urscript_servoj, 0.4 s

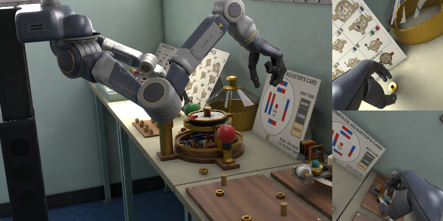R joints 53 75 -44 81 55 -94 8, 573 -372 285, 0 -1 -100, 100 0 0, 34, tips 15 22 124, 24 71 125, 6 72 125, -10 40 66, -21 39 59. L joints 69 85 -114 90 59 -34 41, 529 357 35, 0 0 -100, -100 -1 0, 36, tips 15 -21 125, 24 -72 126, 6 -73 126, -10 -40 66, -21 -39 59. Torso joints 612. Base. Camera -53 -1599 588, 25 93 -26, 96 -28 -6
servoj([0.9203, 1.3115, -0.7615, 1.4123, 0.9536, -1.6397, 0.1392]) # right
rq_move(165) # right
set_thumb([0.015, 0.022, 0.124]) # right
set_index([0.024, 0.071, 0.125]) # right
set_middle([0.006, 0.072, 0.125]) # right
set_ring([-0.010, 0.040, 0.066]) # right
set_little([-0.021, 0.039, 0.059]) # right
servoj([1.2112, 1.4882, -1.9974, 1.5767, 1.0252, -0.5899, 0.7201]) # left
rq_move(158) # left
set_thumb([0.015, -0.021, 0.125]) # left
set_index([0.024, -0.072, 0.126]) # left
set_middle([0.006, -0.073, 0.126]) # left
set_ring([-0.010, -0.040, 0.066]) # left
set_little([-0.021, -0.039, 0.059]) # left
set_torso([0.612])
set_base([0.000, 0.000, 0.0000])

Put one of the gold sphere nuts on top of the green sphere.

rq_move(164) # right
set_thumb([0.015, 0.023, 0.124]) # right
set_little([-0.021, 0.040, 0.060]) # right
servoj([1.2105, 1.4593, -2.0063, 1.5617, 0.9940, -0.5810, 0.7254]) # left
rq_move(189) # left
set_thumb([0.016, -0.026, 0.124]) # left
set_index([0.024, -0.069, 0.125]) # left
set_middle([0.006, -0.069, 0.125]) # left
set_ring([-0.010, -0.040, 0.065]) # left
set_little([-0.022, -0.039, 0.059]) # left
set_base([0.000, 0.000, 0.0001])
